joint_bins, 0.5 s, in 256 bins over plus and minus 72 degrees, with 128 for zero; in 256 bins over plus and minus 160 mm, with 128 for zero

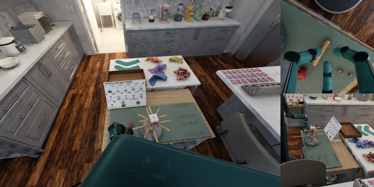R joints 55 9 73 -38 -93 -73, 214 -306 82, 1 -1 -100, 94 34 1, 29, tips 0 -23 153, 19 11 152, -20 11 153. Torso joints 814. Base. Head -75 50. Camera 50 -75 975, 16 -62 -77, -97 -25 0

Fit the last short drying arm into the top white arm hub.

128 129 123 128 131 129 51 128 127 128 129 129 128 128 128 128 128 128 128 128 128 128
